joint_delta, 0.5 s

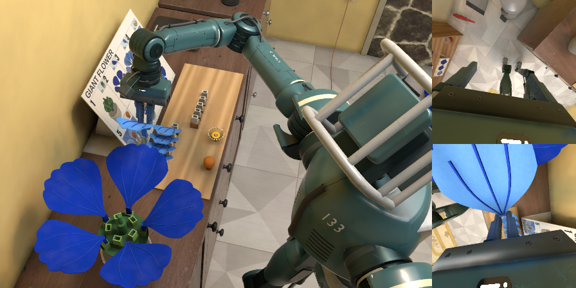R joints 109 75 -89 103 108 -95 -34, 427 -351 342, 11 23 -97, 91 -42 0, 11. L joints 104 56 -90 114 -78 97 -122, 407 235 297, 0 0 -100, 0 -100 0, 110. Torso joints 441. Base. Camera 467 447 1242, -17 -61 -78, -98 21 5

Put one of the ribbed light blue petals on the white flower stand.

R484290490447493571643498 L500501500500500500499500 B500500500
